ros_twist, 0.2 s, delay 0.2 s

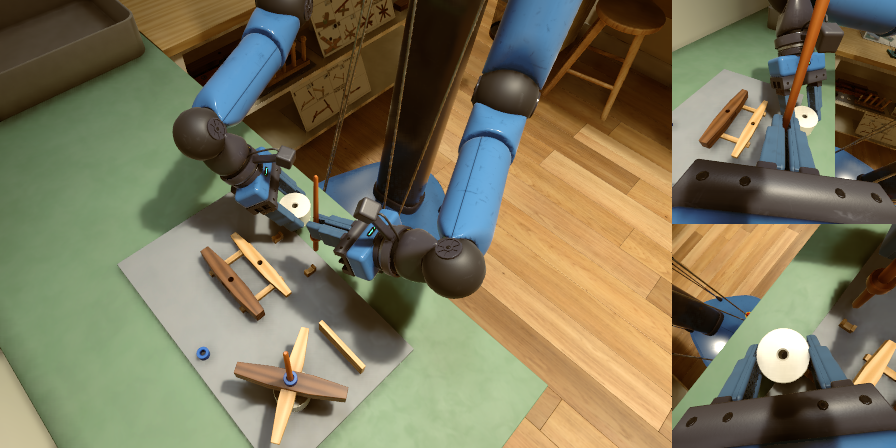R 471 24 68, -33 47 -82, 82 57 0, 55. L 518 113 150, 0 -90 -43, -100 0 0, 7. Base. Camera 816 327 724, -46 -29 -84, -57 82 4

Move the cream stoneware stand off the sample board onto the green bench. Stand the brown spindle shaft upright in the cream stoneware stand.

right_twist: {linear: {x: -0.031, y: 0.036, z: -0.081}, angular: {x: 0.00, y: 0.01, z: 0.35}}
right_gripper: {position: 0.040}
left_twist: {linear: {x: 0.000, y: 0.000, z: 0.000}, angular: {x: 0.00, y: 0.00, z: 0.00}}
left_gripper: {position: 0.000}
cmd_vel: {linear: {x: 0.000, y: 0.000}, angular: {z: 0.00}}
